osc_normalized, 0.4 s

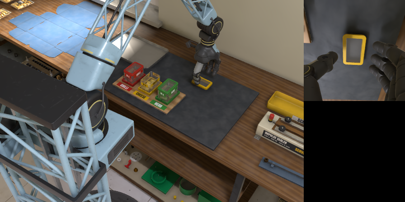R 736 -127 69, -1 0 -100, 99 -12 -1, 73, tips 0 -49 176, 30 47 178, 0 47 178, -30 47 178. Base. Camera -445 -563 1119, 61 37 -70, 52 -86 0

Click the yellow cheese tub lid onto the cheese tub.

[-0.005, 0.005, -0.180, 0.000, 0.000, 0.000, 0.03, 0.000, 0.000, 0.000, 0.000, 0.000, 0.000, 0.000, 0.000, 0.000, 0.000, 0.000, 0.000, 0.000, 0.000, 0.000]
